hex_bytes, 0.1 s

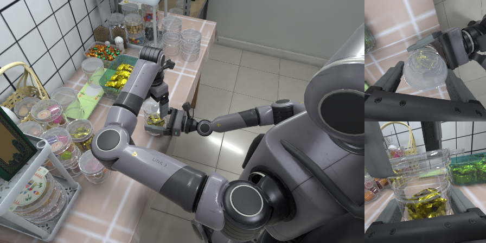R -80 709 556, -98 1 19, 19 -1 98, 85. L -63 634 552, 0 100 0, 68 0 -74, 88. Camera 765, 4 79 61, 100 -6 0

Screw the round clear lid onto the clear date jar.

8008018008008008003418067FD8258008007BA2C9
